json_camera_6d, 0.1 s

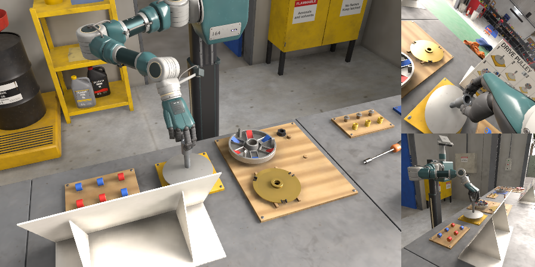R -43 25 1041, 3 78 62, 41 56 -72, 21, tips 15 28 124, 23 63 126, 6 64 125, -10 43 56, -22 42 51. Base. Camera 1670, -3 -79 -62
{"arm": {"position": [-0.043, 0.025, 1.041], "rotation": [0.913, -0.273, 0.305, 0.408, 0.558, -0.723], "gripper": 0.021, "thumb": [0.015, 0.028, 0.124], "index": [0.023, 0.063, 0.126], "middle": [0.006, 0.064, 0.125], "ring": [-0.010, 0.043, 0.056], "little": [-0.022, 0.042, 0.051]}, "base": [0.000, 0.000, 0.000]}

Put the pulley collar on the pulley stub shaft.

{"arm": {"position": [-0.042, 0.050, 1.061], "rotation": [0.913, -0.273, 0.304, 0.407, 0.557, -0.724], "gripper": 0.006, "thumb": [0.020, 0.061, 0.110], "index": [0.020, 0.043, 0.118], "middle": [0.006, 0.049, 0.118], "ring": [-0.011, 0.044, 0.055], "little": [-0.021, 0.042, 0.051]}, "base": [0.000, 0.000, 0.000]}
